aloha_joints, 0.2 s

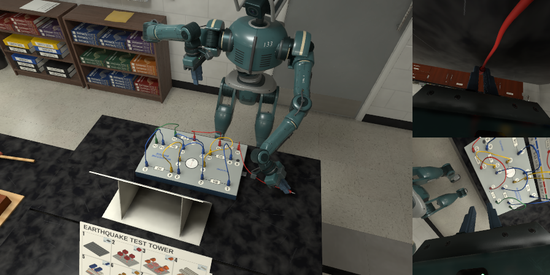R joints 114 52 -83 107 -65 102 -15, 402 -200 1170, 4 14 -99, 97 -25 0, 26. L joints 70 8 -90 38 -141 92 118, 622 266 834, 13 70 -71, -99 17 -2, 12. Torso joints 407. Base. Camera 1370 73 1883, -66 -16 -73, -25 97 2
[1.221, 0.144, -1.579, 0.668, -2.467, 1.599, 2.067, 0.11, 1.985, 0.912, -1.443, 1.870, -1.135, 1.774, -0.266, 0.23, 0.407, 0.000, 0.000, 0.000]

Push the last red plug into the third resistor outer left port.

[1.264, 0.237, -1.483, 0.876, -2.367, 1.684, 2.085, 0.00, 1.984, 0.911, -1.443, 1.870, -1.136, 1.774, -0.266, 0.23, 0.407, 0.000, 0.000, 0.000]
